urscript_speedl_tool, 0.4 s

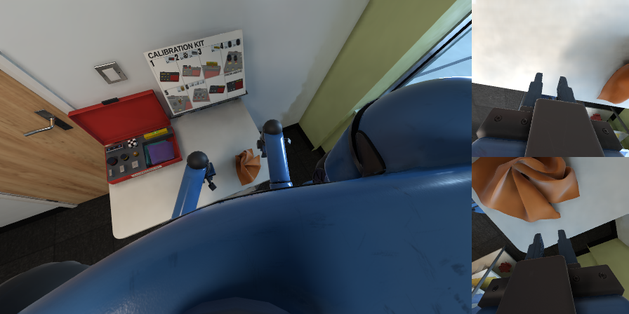R 147 777 372, 0 100 0, -9 0 100, 28. L -143 776 229, -2 100 0, 92 2 38, 28. Base. Head -22 66. Camera 864, 0 91 41, 100 0 0

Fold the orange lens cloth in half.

speedl(in_tool([0.000, 0.000, 0.000, 0.00, 0.00, 0.00]), a=5) # right
rq_move(180) # right
speedl(in_tool([-0.111, 0.092, 0.022, 0.00, 0.00, 0.00]), a=5) # left
rq_move(178) # left
set_base([0.000, 0.000, 0.000])
set_head([0.00, 0.00])
